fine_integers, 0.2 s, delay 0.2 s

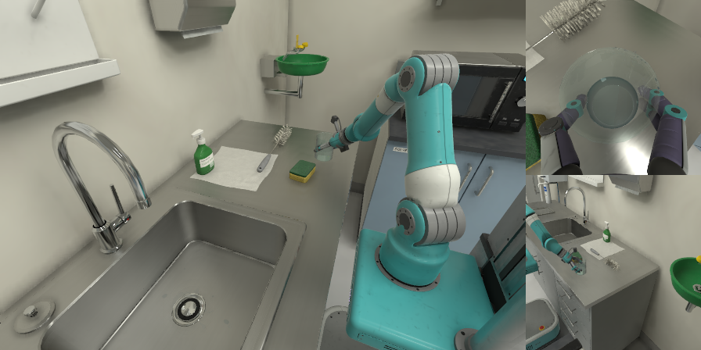R 349 -399 956, 57 -48 -67, -65 -76 0, 63, tips 0 -41 122, 10 37 123, -10 37 123. Camera 235 493 1429, 33 -76 -57, -92 -38 -2
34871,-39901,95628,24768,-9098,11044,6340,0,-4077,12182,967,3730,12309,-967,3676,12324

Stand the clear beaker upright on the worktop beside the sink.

34698,-39808,95986,24774,-9104,11053,7393,0,-4662,12183,967,4361,12316,-967,4308,12332
